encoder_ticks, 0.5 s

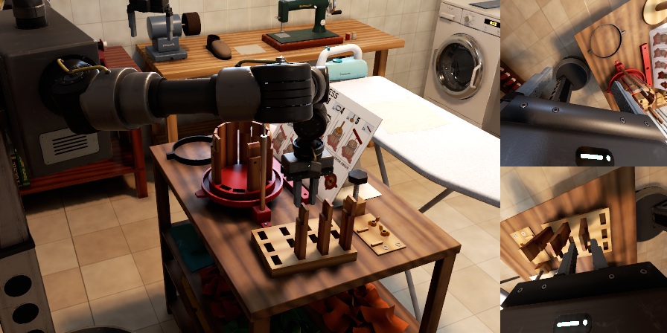R joints 107 52 -120 103 -72 7 65, 497 -408 994, 0 0 -100, -96 27 0, 26. L joints 144 38 -128 116 -72 36 -161, 450 310 1219, 0 0 -100, 65 -76 0, 110. Torso joints 803. Base. Camera -183 -1204 1681, 48 72 -50, 84 -55 1
3266,2640,683,3216,1228,2122,2783,26,3689,2486,589,3370,1227,2457,221,110,803,0,0,2048

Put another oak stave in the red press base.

3204,2635,679,3196,1271,2083,2771,0,3690,2487,589,3371,1227,2457,221,110,803,0,0,2048
